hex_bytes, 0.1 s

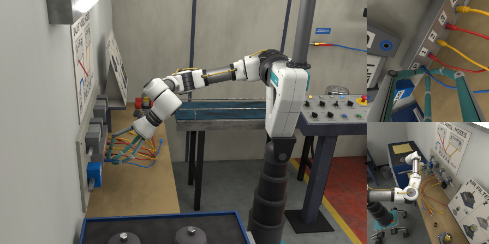R -231 660 1110, -67 73 -9, 73 68 10, 16, tips 0 -18 200, 11 7 199, -11 6 200. Base. Camera 1656, 2 41 91, 100 -4 0

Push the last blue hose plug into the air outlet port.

7FE7F57B07FD80980BE87800800800800800800800800800800800800
